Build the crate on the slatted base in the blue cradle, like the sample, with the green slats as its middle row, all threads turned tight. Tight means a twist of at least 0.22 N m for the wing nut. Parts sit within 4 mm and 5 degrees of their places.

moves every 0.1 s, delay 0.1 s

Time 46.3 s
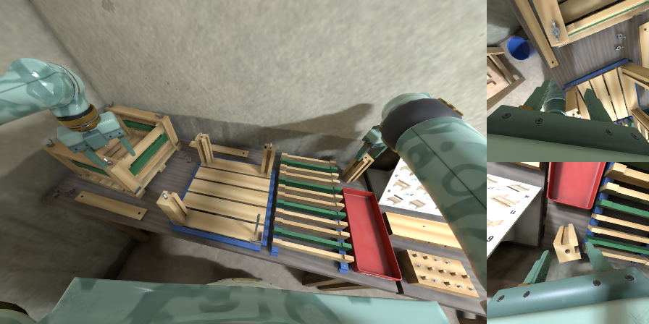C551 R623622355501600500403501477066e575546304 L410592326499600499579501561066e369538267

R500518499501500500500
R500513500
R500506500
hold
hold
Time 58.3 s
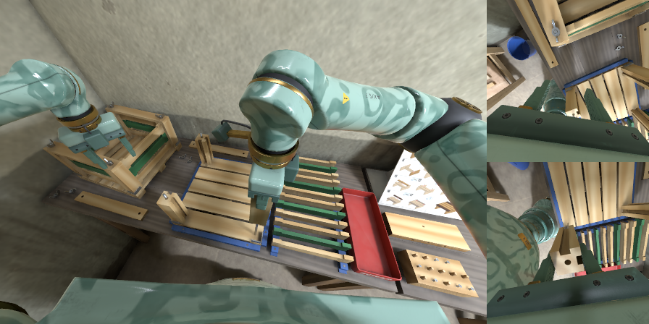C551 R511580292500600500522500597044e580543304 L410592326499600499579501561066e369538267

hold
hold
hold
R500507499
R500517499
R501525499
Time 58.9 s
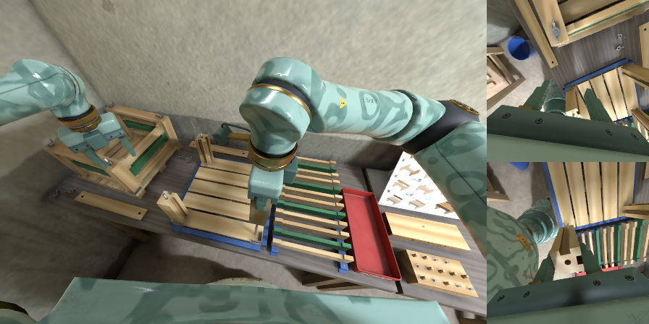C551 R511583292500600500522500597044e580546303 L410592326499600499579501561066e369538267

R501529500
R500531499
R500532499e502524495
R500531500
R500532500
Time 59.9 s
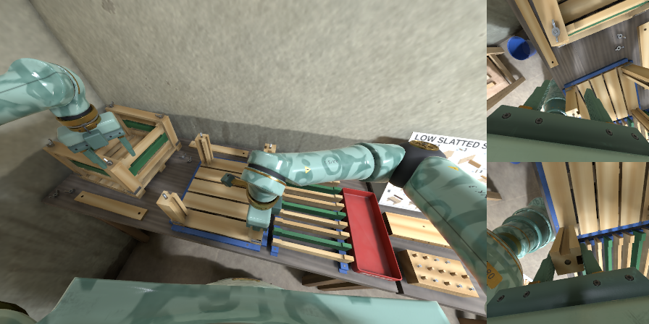C551 R511616292500600500522500598044e583564298 L410592326499600499579501561066e369538267

R500510499e500499500
R500505500
R500501500500500500522
hold
hold
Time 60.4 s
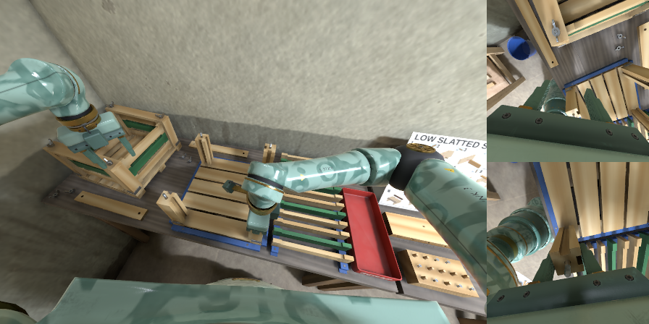C551 R511621292500600500522500598066e583564298 L410592326499600499579501561066e369538267

hold
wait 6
R500492500
R500482500
R500470500
R501462499
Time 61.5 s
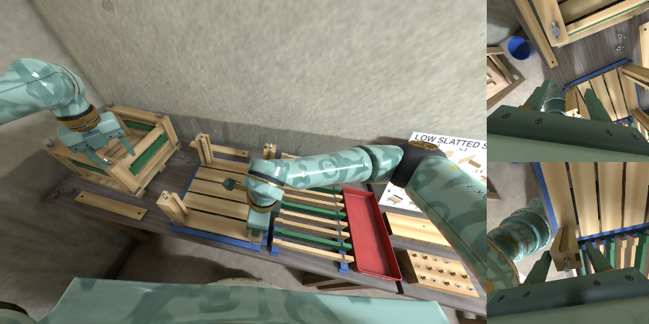C551 R511615292500600500522500597066e583559300 L410592326499600499579501561066e369538267

R507466497
R514476495500500499460
R525496493500500499460
R533514491500500500472
R536527489
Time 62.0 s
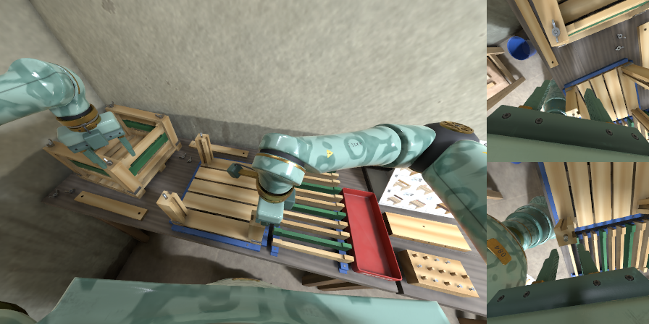C551 R519605290500600501522499597025e593554298 L410592326499600499579501561066e369538267

R536533489e537518475
R535535489e536518472
R534535490
R535535490
R535535490
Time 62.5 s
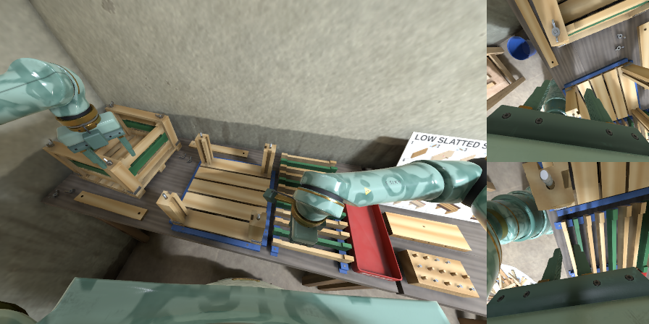C551 R539623284500600500522500598024e612562282 L410592326499600499579501561066e369538267

R533534490
R531531491
R524523493
R515515495
R507507498
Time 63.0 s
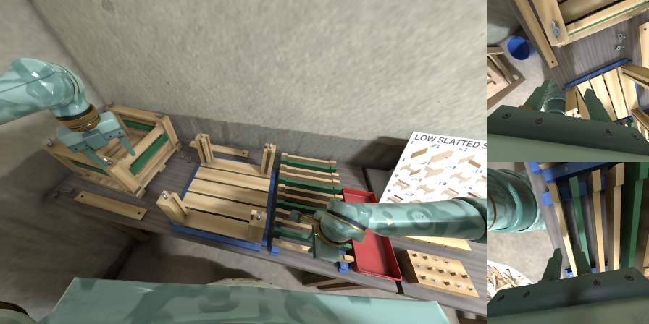C551 R555639279500600500522500598024e623564267 L410592326499600499579501561066e369538267

hold
hold
R500507500
R500515500
R500521499
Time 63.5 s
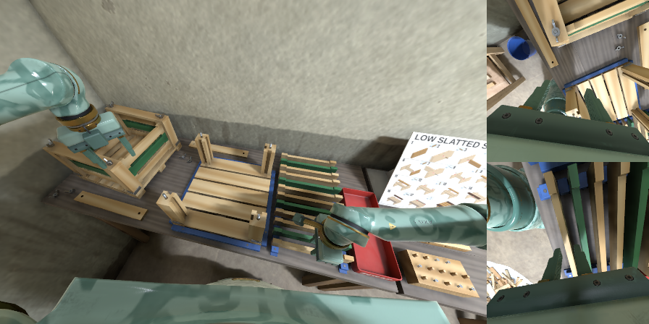C551 R556643279500600500522500598024e623566267 L410592326499600499579501561066e369538267

R500523500
R500519500
R500513500
R500507499
R500502499501500500500
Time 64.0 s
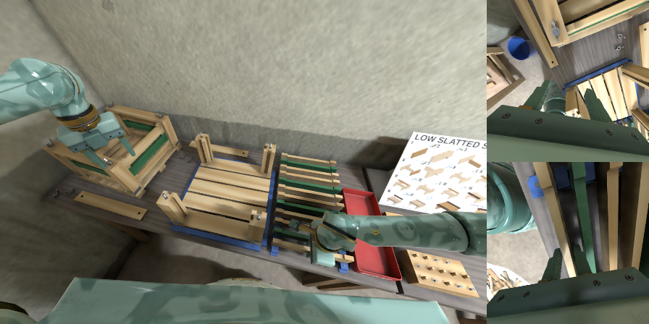C551 R556653279500600500522500598024e621570266 L410592326499600499579501561066e369538267

hold
hold
hold
R500499500500500500476
hold
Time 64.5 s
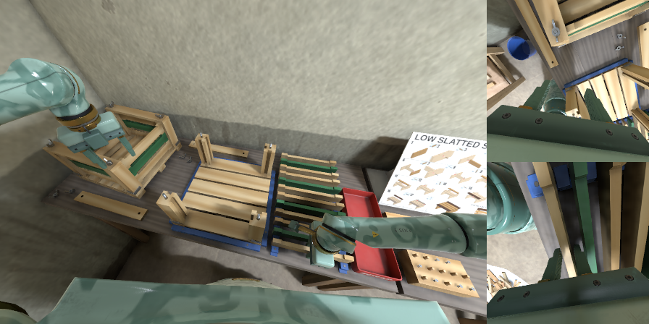C551 R556653279500600501522499598012e621570266 L410592326499600499579501561066e369538267

hold
R500500500
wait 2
R500491500
R500481500
R500468500
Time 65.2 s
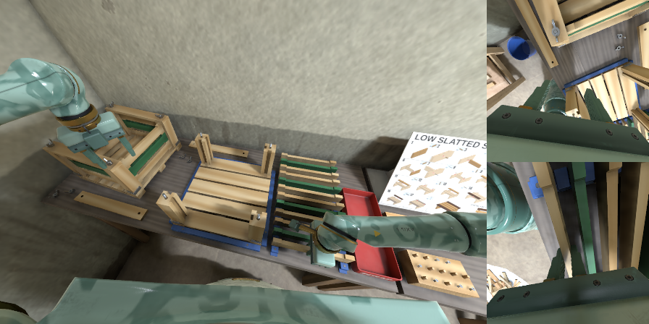C551 R556649279500600501522499598012e622569266 L410592326499600499579501561066e369538267

R499457503
R497455513
R494458522
R491457526
R490456526
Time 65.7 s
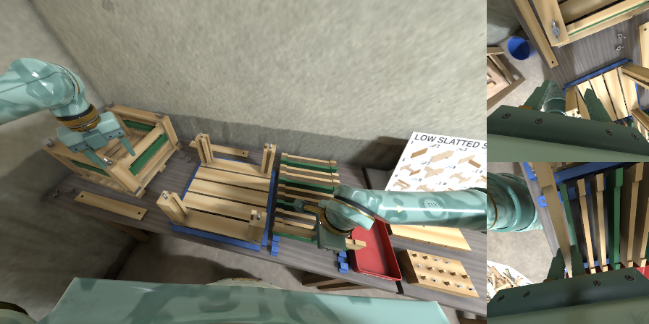C551 R553625287500600501522499598012e622557272 L410592326499600499579501561066e369538267

R490453520
R488452511
R481456502
R472464496
R461475490
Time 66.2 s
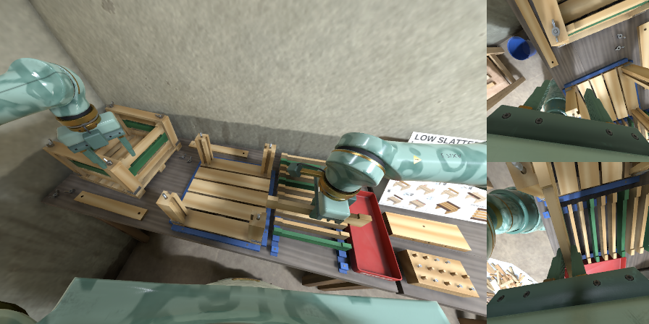C551 R544601293500600501522499597012e615547284 L410592326499600499579501561066e369538267

R454485486
R451493490
R450498496
R449500504
R449500510
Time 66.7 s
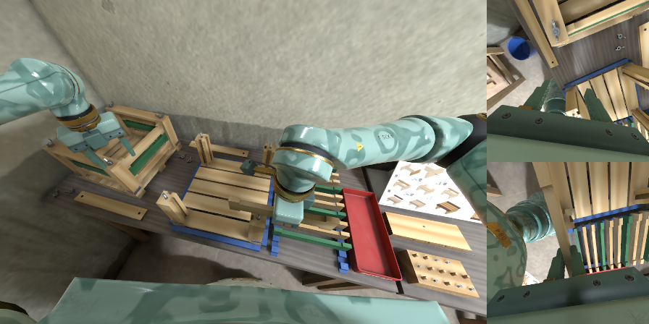C551 R517597289501600501522499597012e587547301 L410592326499600499579501561066e369538267

R449500513
R448500514
R449500514
R451500513
R456503512e460504499
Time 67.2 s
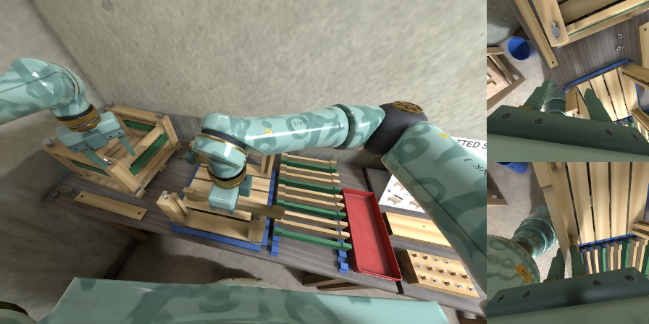C551 R489597296501600501522499597012e559546306 L410592326499600499579501561066e369538267

R462507510
R476514507
R489519505
R497516503
R500510501
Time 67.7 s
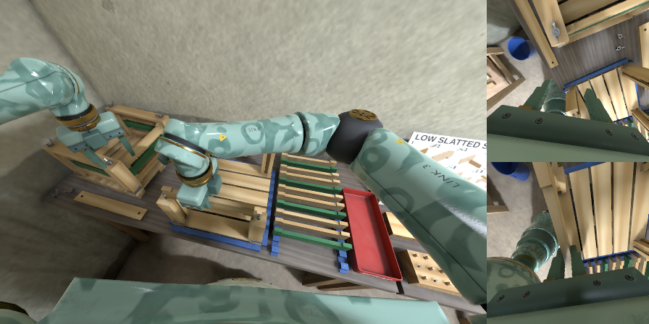C551 R477604300500600501522499598012e548550304 L410591326499600499579501561066e369538267

hold
R500501500
hold
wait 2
R500504500
R500510500499500501500
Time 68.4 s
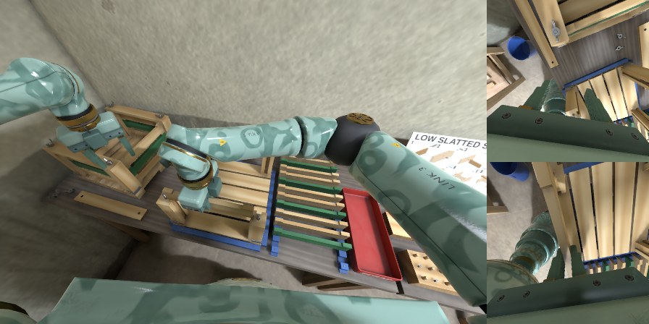C551 R477606300500600501522499598012e549551304 L410592326499600499579501561066e369538267

R500512500
R501510500
R501506499
hold
hold
